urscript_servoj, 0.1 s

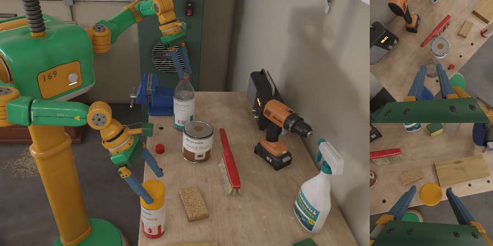R joints 96 14 -103 67 86 -53 -152, 534 -5 1067, 45 26 -85, 50 -87 0, 80. L joints 76 113 -50 124 -79 85 19, 296 367 1162, 42 3 -90, 6 -100 -1, 29. Torso joints 911. Camera 944 -365 1665, -53 61 -59, 74 67 3
servoj([1.6779, 0.2388, -1.7950, 1.1717, 1.4965, -0.9251, -2.6504]) # right
rq_move(0) # right
servoj([1.3184, 1.9643, -0.8730, 2.1678, -1.3770, 1.4767, 0.3358]) # left
rq_move(163) # left
set_torso([0.911])

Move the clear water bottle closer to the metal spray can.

servoj([1.6777, 0.2418, -1.7958, 1.1756, 1.4948, -0.9232, -2.6488]) # right
servoj([1.3386, 1.9446, -0.8283, 2.2931, -1.2980, 1.4820, 0.3263]) # left
rq_move(176) # left
